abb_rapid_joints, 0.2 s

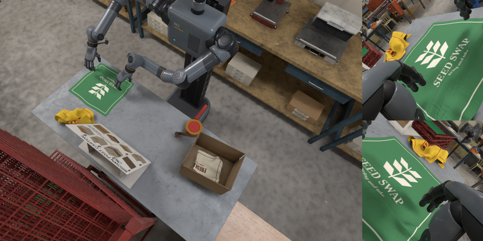R joints -30 79 0 98 97 -28 -28, 405 -550 56, 0 2 -100, 97 24 0, 70, tips 17 3 123, 27 90 125, 6 90 125, -16 90 121. L joints 63 -10 -97 71 24 -68 92, 401 -294 56, -1 1 -100, -92 39 1, 70, tips 17 -4 123, 28 -90 125, 6 -90 125, -16 -90 121. Torso joints 738. Base. Camera 907 447 1299, -37 -19 -91, -58 81 7
T_ROB_R: MoveAbsJ [-29.8,78.9,-0.5,98.2,96.6,-27.8,-28.3], vmax, fine, tool0;
T_ROB_R: g_MoveTo 70.0;
T_ROB_R: Set_thumb [16.8,3.2,123.4];
T_ROB_R: Set_index [27.5,89.5,124.8];
T_ROB_R: Set_middle [5.6,89.8,124.7];
T_ROB_R: Set_ring [-16.5,90.2,121.4];
T_ROB_L: MoveAbsJ [63.5,-10.3,-96.9,71.3,23.9,-68.2,92.1], vmax, fine, tool0;
T_ROB_L: g_MoveTo 69.7;
T_ROB_L: Set_thumb [16.9,-3.8,123.3];
T_ROB_L: Set_index [27.5,-90.3,124.7];
T_ROB_L: Set_middle [5.6,-89.7,124.7];
T_ROB_L: Set_ring [-16.5,-90.1,121.4];
Set_torso [737.7];
Set_base [0.0,0.0,0.0];

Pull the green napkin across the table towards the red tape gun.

T_ROB_R: MoveAbsJ [-28.7,78.4,-1.7,97.6,95.9,-27.5,-27.7], vmax, fine, tool0;
T_ROB_R: g_MoveTo 69.9;
T_ROB_R: Set_thumb [17.0,3.0,123.6];
T_ROB_R: Set_index [27.5,89.4,124.8];
T_ROB_R: Set_middle [5.6,89.9,124.6];
T_ROB_R: Set_ring [-16.9,90.3,121.4];
T_ROB_L: MoveAbsJ [63.1,-10.7,-97.3,70.2,23.7,-67.4,92.1], vmax, fine, tool0;
T_ROB_L: g_MoveTo 69.8;
T_ROB_L: Set_thumb [17.0,-3.8,123.3];
T_ROB_L: Set_index [27.8,-91.1,125.1];
T_ROB_L: Set_middle [5.6,-89.8,124.7];
T_ROB_L: Set_ring [-16.9,-90.2,121.4];
Set_base [-0.2,0.0,0.0];
